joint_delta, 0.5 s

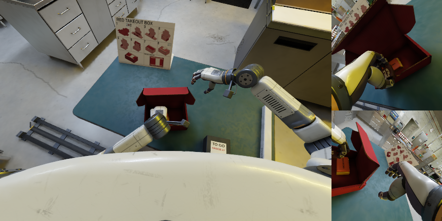R joints 26 53 -36 113 71 -48 -16, 514 -171 972, 16 20 -97, 59 76 26, 62, tips 15 8 125, 21 85 126, 4 85 125, -13 86 122, -27 88 109. L joints 8 14 -56 123 -16 -95 54, 374 14 872, -1 0 -100, -100 0 1, 48, tips 15 -15 125, 21 -77 125, 4 -78 125, -13 -73 122, -27 -74 109. Torso joints 780. Base. Head 0 62. Camera 115 0 1472, 47 0 -88, 0 -100 0

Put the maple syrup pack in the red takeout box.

R499501500502499501501499t500500500i500500500m500500500r500500500l500500499 L584362495311493524508498t499498500i500500500m500499500r500501500l500499500 B500500500
